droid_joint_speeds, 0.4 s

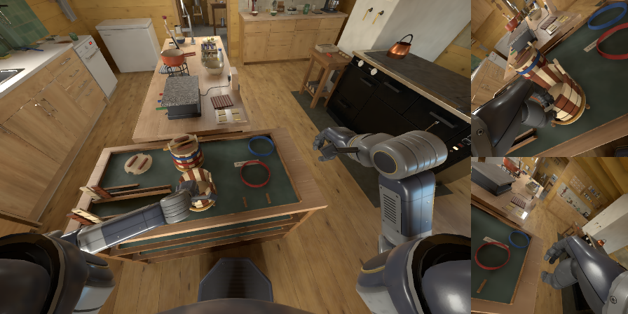R joints 66 46 -50 132 41 -100 23, 431 -269 388, 21 0 -98, 98 -1 21, 23, tips 15 28 124, 24 66 125, 7 66 125, -10 40 66, -22 39 59. L joints 70 51 -125 119 2 -76 81, 388 170 140, 2 -1 -100, -98 -19 -2, 6, tips 15 -37 125, 23 -57 126, 7 -57 125, -10 -43 56, -22 -42 51. Torso joints 757. Base. Head 0 52. Camera 108 0 771, 62 0 -78, 0 -100 0

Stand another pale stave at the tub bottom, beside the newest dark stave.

[0.00, 0.00, 0.00, 0.00, 0.00, 0.00, 0.00, 0.76, 0.000, 0.000, 0.000, 0.000, 0.000, 0.000, 0.000, 0.000, 0.000, 0.000, 0.000, 0.000, 0.000, 0.000, 0.000, -0.04, 0.09, 0.15, 0.15, 0.16, -0.13, -0.06, 0.80, 0.002, 0.023, 0.000, 0.002, -0.022, 0.000, 0.000, -0.024, 0.000, 0.001, 0.004, 0.007, -0.001, 0.002, 0.003, -0.001, 0.000, 0.000, 0.000, 0.00, 0.00]
